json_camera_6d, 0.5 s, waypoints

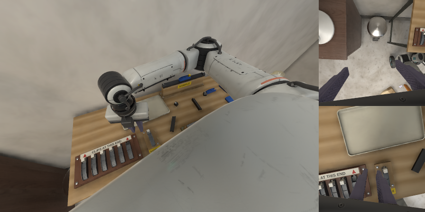R -96 101 466, 3 55 83, 100 -8 2, 24. L -549 233 54, 0 61 79, 82 -45 35, 128. Base. Head -35 52. Camera 1311, 0 -61 -79
{"right": {"position": [-0.096, 0.101, 0.466], "rotation": [-0.080, -0.829, 0.554, 0.996, -0.084, 0.018], "gripper": 0.024}, "left": {"position": [-0.549, 0.233, 0.054], "rotation": [-0.573, -0.647, 0.504, 0.820, -0.453, 0.350], "gripper": 0.128}, "base": [0.000, 0.000, 0.000], "head": [-0.610, 0.909]}

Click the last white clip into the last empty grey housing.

{"right": {"position": [0.053, 0.015, 0.532], "rotation": [0.516, -0.744, 0.425, 0.853, 0.399, -0.337], "gripper": 0.024}, "left": {"position": [-0.549, 0.233, 0.054], "rotation": [-0.573, -0.647, 0.504, 0.820, -0.452, 0.352], "gripper": 0.128}, "base": [0.000, 0.000, 0.000], "head": [-0.610, 0.909]}
